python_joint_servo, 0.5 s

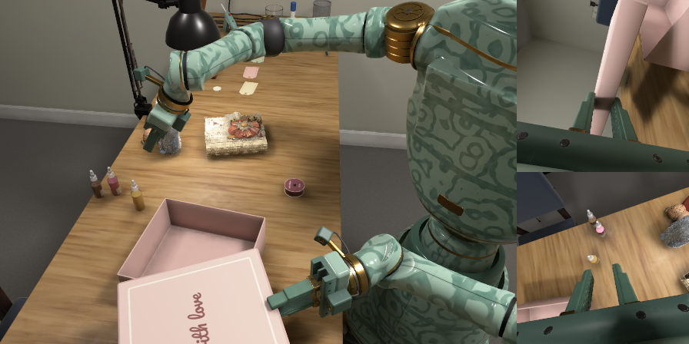R joints 82 60 -65 87 85 -106 -73, 603 -486 191, 33 -38 -87, -77 -64 -1, 29. L joints 69 17 -94 92 -11 -77 -147, 626 -18 145, 97 -24 -5, -5 0 -100, 24. Torso joints 261. Camera 867 258 746, -45 -61 -65, -80 60 -1
right.servo_j([1.423, 1.046, -1.141, 1.513, 1.485, -1.855, -1.275])
right.gripper.move(0.029)
left.servo_j([1.207, 0.290, -1.637, 1.604, -0.198, -1.346, -2.568])
left.gripper.move(0.024)
torso.move(0.261)

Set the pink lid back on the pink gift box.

right.servo_j([1.424, 1.044, -1.142, 1.511, 1.487, -1.859, -1.271])
left.servo_j([1.269, 0.250, -1.722, 1.569, -0.290, -1.143, -2.552])
left.gripper.move(0.000)
